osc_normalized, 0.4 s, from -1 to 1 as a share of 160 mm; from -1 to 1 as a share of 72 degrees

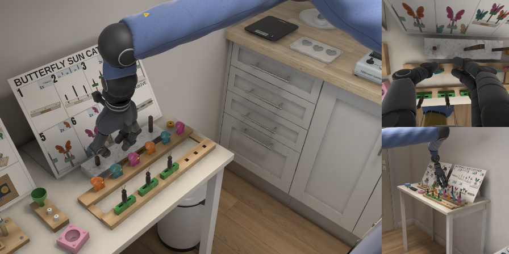R 787 213 108, 27 0 -96, 25 -97 7, 30, tips 0 -27 176, 15 25 178, -15 26 178. Base. Camera 10 489 844, 65 -43 -63, -52 -85 6

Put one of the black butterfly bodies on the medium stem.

[-0.236, -0.356, 0.108, 0.094, 0.086, -0.489, 0.60, 0.000, 0.000, 0.000, 0.000, 0.000, 0.000, 0.000, 0.000, 0.000, 0.000, 0.000, 0.000]
